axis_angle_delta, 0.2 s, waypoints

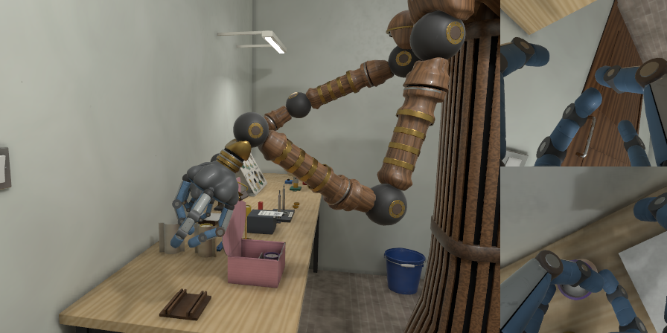R 951 -191 64, 55 -8 -83, -80 -32 -50, 2, tips 0 18 151, 85 0 179, 0 40 178, -70 0 178. L 662 558 239, 51 28 -82, -81 -17 -56, 0, tips 0 33 179, 65 0 179, 0 13 156, -85 0 179. Base. Camera 321 1361 514, 22 -97 -14, -97 -22 0

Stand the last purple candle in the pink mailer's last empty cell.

right position: 0.0 -0.1 0.1; gripper: 0.0; thumb: 0.0 -0.1 0.2; index: 0.0 0.0 0.0; middle: 0.0 -0.3 0.0; ring: 0.5 0.0 0.0
left position: 0.0 0.0 0.0; gripper: 0.1; thumb: 0.0 0.0 0.0; index: 0.0 0.0 0.0; middle: 0.0 0.0 0.0; ring: 0.0 0.0 0.0
base: 0.0 0.0 0.0
